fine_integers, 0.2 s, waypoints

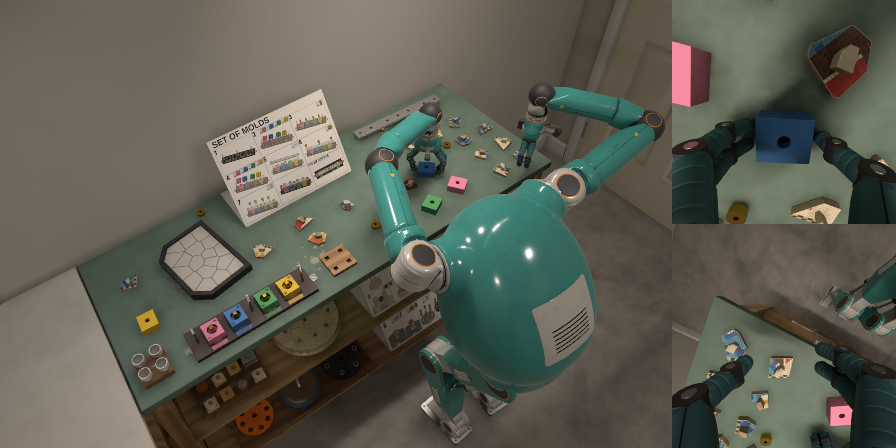R 287 -390 108, 0 -1 -100, -51 86 0, 67, tips 0 -43 145, 12 42 147, -12 42 147. L 505 -164 20, 0 -1 -100, 71 71 0, 67, tips 0 42 146, 12 -41 147, -12 -41 147. Base. Camera -495 777 1354, 56 -32 -76, -56 -82 -7
28675,-39015,10847,8263,-30252,60,6746,0,-4280,14532,1151,4177,14659,-1152,4174,14660,50489,-16412,2036,12023,28954,-78,6657,0,4248,14570,1151,-4140,14691,-1152,-4097,14672,0,0,0

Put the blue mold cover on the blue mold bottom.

28672,-39012,10848,8263,-30252,61,6808,0,-4309,14534,1151,4210,14660,-1151,4207,14661,50474,-16420,2044,12025,28955,-82,3714,0,3016,14531,1151,-2963,14648,-1152,-2930,14630,-3,1,0
